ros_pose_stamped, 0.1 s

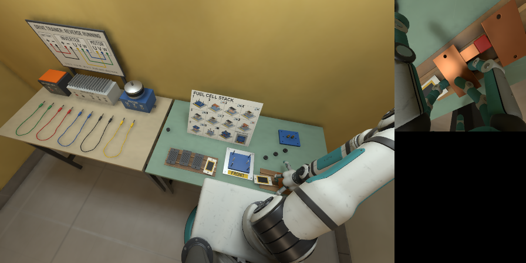R 334 -215 41, 8 0 -100, -100 -2 -8, 144, tips 0 -119 127, 35 -9 149, -3 -3 137, -69 95 130, -33 -9 149. Base. Camera 8 202 963, 50 13 -86, 25 -97 0
pose: {position: {x: 0.3336, y: -0.2147, z: 0.0414}, orientation: {x: -0.713, y: 0.700, z: -0.030, w: 0.027}}
gripper: {position: 0.1441}
thumb: {thumb_x: 0.0000, thumb_y: -0.1190, thumb_z: 0.1271}
index: {index_x: 0.0349, index_y: -0.0093, index_z: 0.1488}
middle: {middle_x: -0.0028, middle_y: -0.0033, middle_z: 0.1368}
ring: {ring_x: -0.0687, ring_y: 0.0945, ring_z: 0.1295}
little: {little_x: -0.0327, little_y: -0.0086, little_z: 0.1488}
base: {forward: 0.0000, left: 0.0000, turn_left: 0.000}

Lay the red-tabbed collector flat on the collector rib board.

pose: {position: {x: 0.3345, y: -0.2150, z: 0.0315}, orientation: {x: -0.708, y: 0.705, z: -0.022, w: 0.019}}
gripper: {position: 0.1425}
thumb: {thumb_x: 0.0000, thumb_y: -0.1187, thumb_z: 0.1279}
index: {index_x: 0.0241, index_y: -0.0087, index_z: 0.1457}
middle: {middle_x: -0.0021, middle_y: -0.0017, middle_z: 0.1387}
ring: {ring_x: -0.0691, ring_y: 0.0952, ring_z: 0.1288}
little: {little_x: -0.0225, little_y: -0.0080, little_z: 0.1457}
